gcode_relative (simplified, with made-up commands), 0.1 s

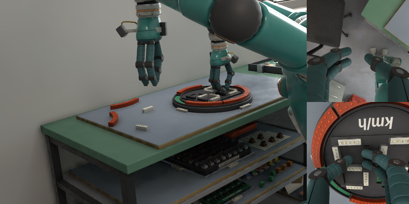R 396 -225 65, -4 -8 -100, 51 85 -9, 16, tips 0 -18 145, 12 15 146, -12 15 146. L 450 345 239, 1 5 -100, 0 -100 -5, 24, tips 0 21 145, 12 -20 146, -12 -20 146. Base. Camera 85 1278 463, 35 -89 -27, -94 -34 -9

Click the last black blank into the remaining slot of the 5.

T1 G91 G1 X-0.1 Y0.1 Z-3.9 A0.0 B0.0 C0.0 S17.5
T2 G91 G1 X0.0 Y0.0 Z0.0 A0.0 B0.0 C0.0 S23.4
